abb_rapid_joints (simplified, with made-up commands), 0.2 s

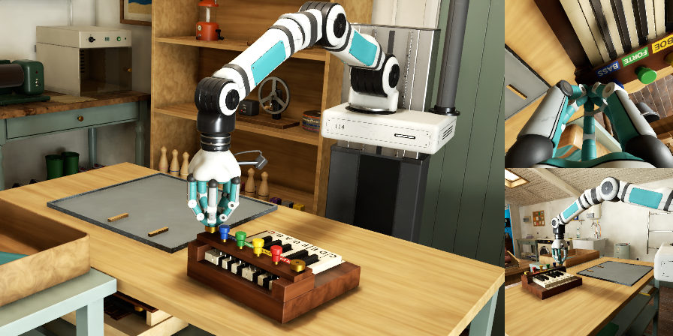R joints 8 61 54 0 65 -1, 763 -100 919, 0 0 -100, 99 -13 0, 4, tips 0 -11 145, 8 -3 144, 6 8 144, -5 8 144, -8 -3 144. Torso joints 703. Base. Camera 1791 503 1358, -86 -43 -26, -46 89 5
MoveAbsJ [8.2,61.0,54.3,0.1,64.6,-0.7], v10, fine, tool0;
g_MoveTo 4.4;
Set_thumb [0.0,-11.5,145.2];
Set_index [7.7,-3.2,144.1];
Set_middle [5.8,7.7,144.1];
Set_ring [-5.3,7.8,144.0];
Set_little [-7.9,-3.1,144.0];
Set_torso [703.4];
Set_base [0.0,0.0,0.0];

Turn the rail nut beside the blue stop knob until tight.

MoveAbsJ [8.2,61.4,54.5,0.1,64.1,25.7], v30, fine, tool0;
g_MoveTo 0.0;
Set_thumb [0.0,-2.6,140.3];
Set_index [-4.1,1.2,137.0];
Set_middle [-1.1,-1.3,137.1];
Set_ring [1.2,-2.2,137.0];
Set_little [2.9,0.9,136.6];
Set_base [0.0,0.1,0.0];
